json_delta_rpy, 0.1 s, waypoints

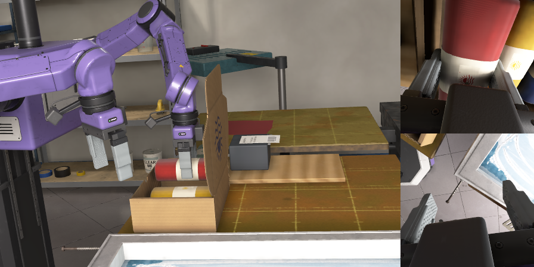R 447 -355 196, 5 8 -100, 81 -59 -1, 94. L 490 -32 79, 0 0 -100, 15 -99 0, 65. Base. Camera 948 -1259 527, -31 91 -26, 95 30 -8

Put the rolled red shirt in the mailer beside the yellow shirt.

{"right": {"position": {"x": -0.3, "y": 0.3, "z": -0.1}}, "left": {"position": {"x": 2.0, "y": -6.4, "z": -47.1}, "rotation": {"roll": -0.3, "pitch": 0.1, "yaw": -0.7}, "grip": 0.61}}
